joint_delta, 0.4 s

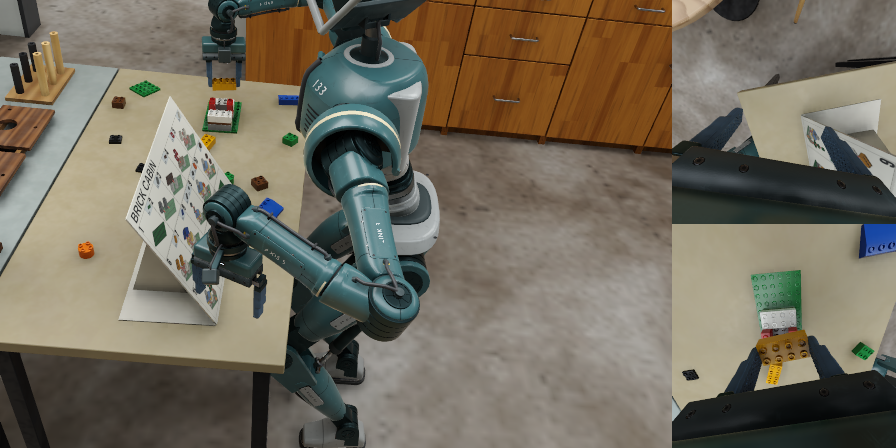R joints 104 80 -105 114 -88 87 112, 382 -380 887, 0 1 -100, -98 -20 0, 62. L joints -48 68 60 134 86 -108 92, 249 419 899, -1 0 -100, 92 -40 -1, 110. Torso joints 319. Base. Camera 117 1258 1802, -4 -76 -64, -99 -3 10

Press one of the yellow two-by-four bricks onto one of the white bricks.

R451504482449471440533490 B500500500
